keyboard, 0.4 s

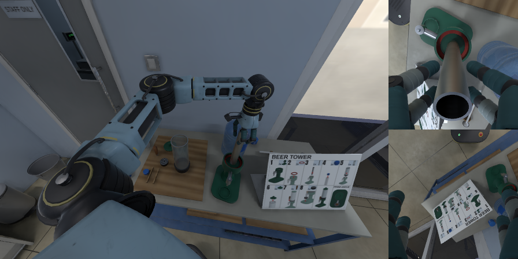R 349 96 23, 0 100 0, -75 0 66, 112, tips 19 -66 131, 19 66 131, -19 66 131, -19 -66 131. L 199 398 383, 0 100 0, -9 0 100, 31, tips 19 23 131, 19 -24 131, -19 -24 131, -19 23 131. Base. Head 41 42. Camera 748, 0 68 74, 100 0 0

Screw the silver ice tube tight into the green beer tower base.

L> d1 q50 x9 thumb 0 -5 -1 index 0 8 -2 middle 0 8 -2 ring 0 -8 -2
